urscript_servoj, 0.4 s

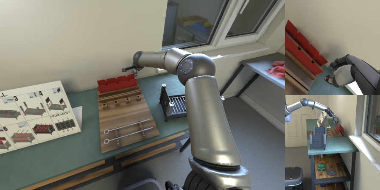R joints 122 18 28 66 -68 -31 46, 693 -163 176, 7 -1 -100, 99 -9 8, 14, tips 12 26 104, 19 53 105, 5 53 106, -8 34 55. Torso joints 801. Base. Head -18 48. Camera 126 -26 623, 64 -21 -74, -31 -95 0
servoj([2.1225, 0.3140, 0.4921, 1.1477, -1.1913, -0.5378, 0.7961])
rq_move(210)
set_thumb([0.012, 0.026, 0.104])
set_index([0.019, 0.053, 0.105])
set_middle([0.005, 0.053, 0.106])
set_ring([-0.008, 0.034, 0.055])
set_torso([0.801])
set_base([0.000, 0.000, 0.0000])
set_head([-0.3154, 0.8378])

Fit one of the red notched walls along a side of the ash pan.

servoj([2.1200, 0.3066, 0.4930, 1.1428, -1.1908, -0.5407, 0.7976])
rq_move(209)
set_base([0.036, 0.032, 0.0463])
